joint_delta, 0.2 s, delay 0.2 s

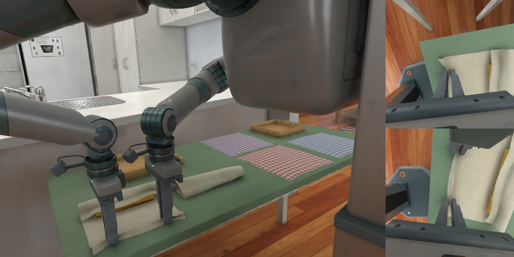R joints 67 -1 -111 106 61 -78 33, 357 108 13, 0 0 -100, 99 -15 0, 10. L joints 72 50 -119 128 52 -66 -10, 380 250 13, 0 0 -100, 99 -16 0, 10. Torso joints 740. Base. Camera -175 437 413, 75 -61 -25, -64 -76 -5

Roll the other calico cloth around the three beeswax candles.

R498500499496499502498497 L498500499497499503498498 B500500500
